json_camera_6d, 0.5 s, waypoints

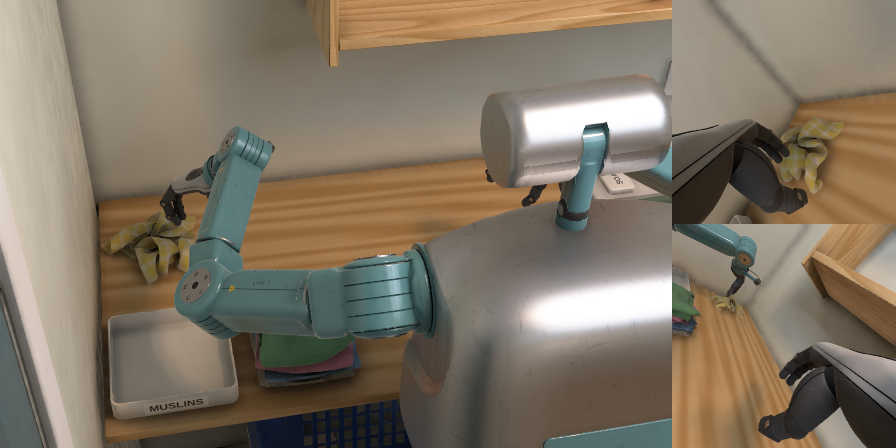R 299 -63 1678, -20 63 75, -71 -62 34, 58, tips 15 10 124, 21 83 125, 4 83 125. L -249 -6 1751, -5 76 65, 93 27 -25, 50, tips 15 -14 124, 21 -79 125, 4 -80 125. Base. Camera 1234, 1 -77 -64
{"right": {"position": [0.299, -0.063, 1.678], "rotation": [-0.681, 0.461, -0.568, -0.705, -0.622, 0.340], "gripper": 0.058, "thumb": [0.015, 0.010, 0.124], "index": [0.021, 0.083, 0.125], "middle": [0.004, 0.083, 0.125]}, "left": {"position": [-0.249, -0.006, 1.751], "rotation": [0.362, -0.595, 0.718, 0.931, 0.271, -0.245], "gripper": 0.050, "thumb": [0.015, -0.014, 0.124], "index": [0.021, -0.079, 0.125], "middle": [0.004, -0.080, 0.125]}, "base": [0.000, 0.000, 0.000]}

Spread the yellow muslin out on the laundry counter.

{"right": {"position": [0.307, -0.064, 1.677], "rotation": [-0.687, 0.458, -0.565, -0.699, -0.627, 0.343], "gripper": 0.058, "thumb": [0.015, 0.010, 0.124], "index": [0.021, 0.083, 0.126], "middle": [0.004, 0.083, 0.125]}, "left": {"position": [-0.257, 0.005, 1.758], "rotation": [0.277, -0.610, 0.742, 0.960, 0.211, -0.184], "gripper": 0.050, "thumb": [0.015, -0.014, 0.124], "index": [0.021, -0.079, 0.125], "middle": [0.004, -0.080, 0.125]}, "base": [0.000, 0.000, 0.000]}
